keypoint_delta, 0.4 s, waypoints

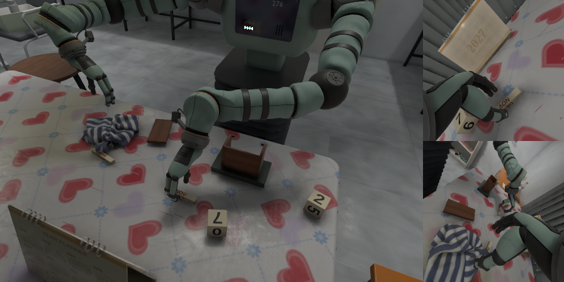R -293 386 616, 0 100 0, 79 0 -62, 68, tips 13 -1 104, 18 80 105, 3 79 105. L -60 492 389, 0 100 0, 44 0 90, 40, tips 12 -14 105, 18 -66 105, 3 -66 105. Base. Camera 530, 2 66 75, 100 -3 0

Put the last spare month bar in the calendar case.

R500500500497500503504500497t500500500i500500500m500500500 L501518500494499490504499512t500492500i500506500m500506500 B500500500
